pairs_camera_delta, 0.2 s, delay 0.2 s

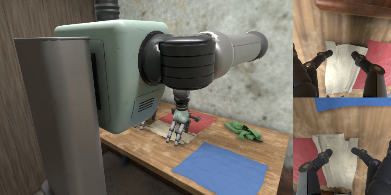R 185 183 933, 11 90 42, -65 39 -66, 45, tips 0 -33 145, 23 102 129, 0 30 146, -23 102 129. L 21 135 1084, 11 90 43, 64 -40 66, 45, tips 0 32 145, 23 -103 129, 0 -30 147, -23 -102 129. Base. Camera 520, -2 -95 -32

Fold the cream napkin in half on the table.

R: position x=+0 y=+15 z=+5 rotation rx=+0.1 ry=+0.0 rz=+0.0 grip=-1 thumb thumb_x=+0 thumb_y=+0 thumb_z=+0 index index_x=+0 index_y=+1 index_z=+0 middle middle_x=+0 middle_y=+1 middle_z=+0 ring ring_x=+0 ring_y=+1 ring_z=+0 | L: position x=+0 y=+14 z=+5 grip=+1 thumb thumb_x=+0 thumb_y=+1 thumb_z=+0 index index_x=+0 index_y=+0 index_z=+0 middle middle_x=+0 middle_y=+0 middle_z=+0 ring ring_x=+0 ring_y=+0 ring_z=+1 | base forward=+0 left=+0 turn_left=+0.0
